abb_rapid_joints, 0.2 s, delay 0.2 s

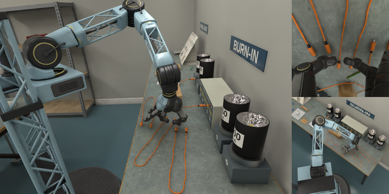R joints 4 74 -63 119 -87 -71 -53, 439 -398 24, 17 14 -98, -38 92 6, 16, tips 0 -21 158, 30 124 158, 0 19 160, -30 125 157. Torso joints 573. Base. Camera -148 -926 547, 58 69 -43, 74 -67 -8
MoveAbsJ [3.5,74.0,-62.8,119.3,-86.6,-70.5,-52.7], vmax, fine, tool0;
g_MoveTo 16.5;
Set_thumb [0.0,-21.2,157.5];
Set_index [30.3,123.6,158.1];
Set_middle [0.0,18.6,160.1];
Set_ring [-30.3,124.5,156.9];
Set_torso [573.2];
Set_base [0.0,0.0,0.0];

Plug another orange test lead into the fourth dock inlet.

MoveAbsJ [3.0,74.2,-62.3,119.0,-86.0,-70.0,-51.2], vmax, fine, tool0;
g_MoveTo 16.6;
Set_thumb [0.0,-21.7,157.7];
Set_index [30.3,125.9,156.1];
Set_middle [0.0,19.2,160.0];
Set_ring [-30.3,123.8,156.8];
